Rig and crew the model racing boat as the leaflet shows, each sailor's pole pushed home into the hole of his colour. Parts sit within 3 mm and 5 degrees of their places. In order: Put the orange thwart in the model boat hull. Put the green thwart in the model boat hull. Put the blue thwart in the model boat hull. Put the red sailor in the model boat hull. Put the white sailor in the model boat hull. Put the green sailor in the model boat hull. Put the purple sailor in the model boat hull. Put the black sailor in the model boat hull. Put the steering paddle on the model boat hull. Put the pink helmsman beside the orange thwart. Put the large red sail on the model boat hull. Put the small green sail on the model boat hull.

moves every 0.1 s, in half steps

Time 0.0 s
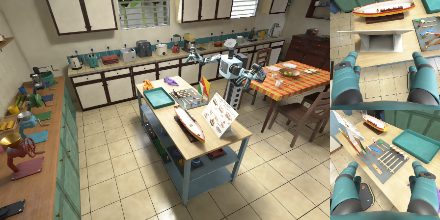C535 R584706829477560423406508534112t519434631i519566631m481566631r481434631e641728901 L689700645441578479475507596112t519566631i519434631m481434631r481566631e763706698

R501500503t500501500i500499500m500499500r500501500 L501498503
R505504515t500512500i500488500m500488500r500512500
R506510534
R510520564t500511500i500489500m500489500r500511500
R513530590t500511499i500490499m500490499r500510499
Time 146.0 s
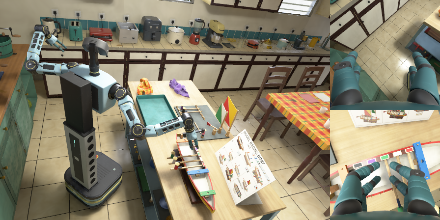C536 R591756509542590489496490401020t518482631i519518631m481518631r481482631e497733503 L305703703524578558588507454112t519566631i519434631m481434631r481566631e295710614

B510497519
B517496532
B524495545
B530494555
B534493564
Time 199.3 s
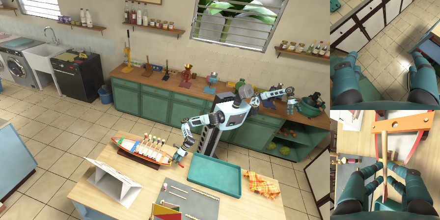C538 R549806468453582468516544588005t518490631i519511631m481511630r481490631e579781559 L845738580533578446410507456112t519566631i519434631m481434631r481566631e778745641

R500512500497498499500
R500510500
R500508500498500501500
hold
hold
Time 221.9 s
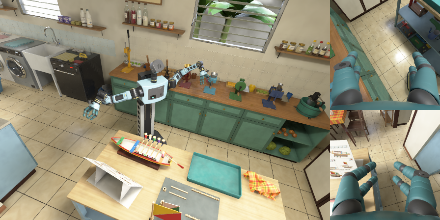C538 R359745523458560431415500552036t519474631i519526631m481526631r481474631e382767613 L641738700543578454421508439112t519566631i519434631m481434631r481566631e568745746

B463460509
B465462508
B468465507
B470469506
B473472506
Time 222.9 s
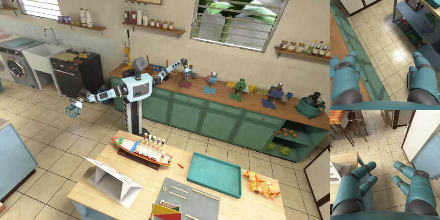C538 R325745523461560430413500548036t519474631i519526631m481526631r481474631e341767615 L599738713545578456424508436112t519566631i519434631m481434631r481566631e521745756

B492492502
B495496501
hold
B498498503
B496494506
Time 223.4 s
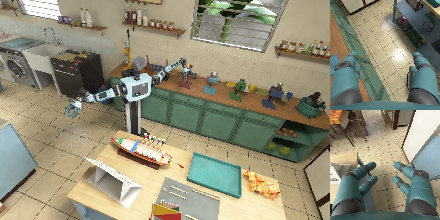C538 R324745523462560429412500548036t519474631i519526631m481526631r481474631e338767615 L597738715545578456424507435112t519566631i519434631m481434631r481566631e517745757

B494491510
B492488513
B490484516
B487480519
B485478523
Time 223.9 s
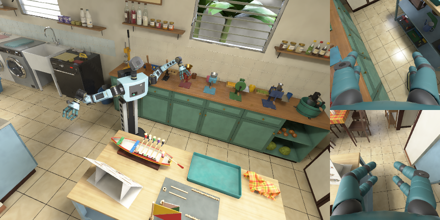C538 R323745516466560427409500542036t519474631i519526631m481526631r481474631e332767609 L584738724548578459428507431112t519566631i519434631m481434631r481566631e504745761

B483475526
B482472529
B480469533
B478466536
B476463538
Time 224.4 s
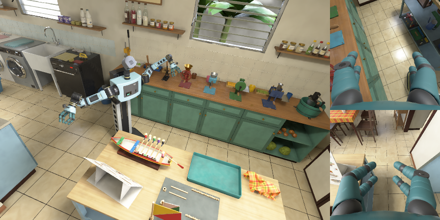C538 R322745501475560424405500531036t519474631i519526631m481526631r481474631e321767595 L556738740552578465437507422112t519566631i519434631m481434631r481566631e473745766

B474460540
B472458543
B471455546
B470453548
B469451550
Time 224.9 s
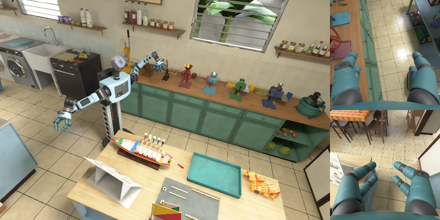C538 R324745481489560420401500514036t519474631i519526631m481526631r481474631e308767574 L513738756558578475452507413112t519566631i519434631m481434631r481566631e429745768

B468448553
B467446555
B465445556
B464443558
B464441560
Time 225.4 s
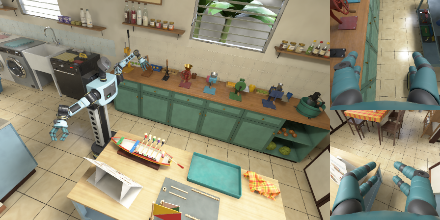C538 R332745456506560420400500493036t519474631i519526631m481526631r481474631e296767544 L458738766562578487471507404112t519566631i519434631m481434631r481566631e374745759

B463440561
B462439562
B462438563
B462438563
B461437564
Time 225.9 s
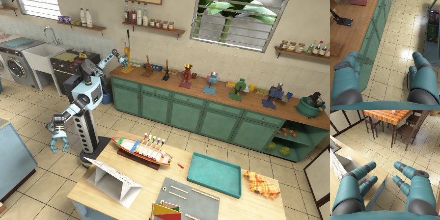C538 R347745431525560424405500469036t519474631i519526631m481526631r481474631e291767508 L395738762563578503495507400112t519566631i519434631m481434631r481566631e316745736

B461436565
B461436565
B461436565
B460436565
B460436565
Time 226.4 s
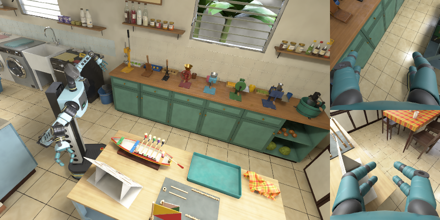C538 R369745410543560432416500446036t519474631i519526631m481526631r481474631e295767471 L333738742560578518520507402112t519566631i519434631m481434631r481566631e263745697

B461437564
B462437563
B462438563
B463439562
B463440560
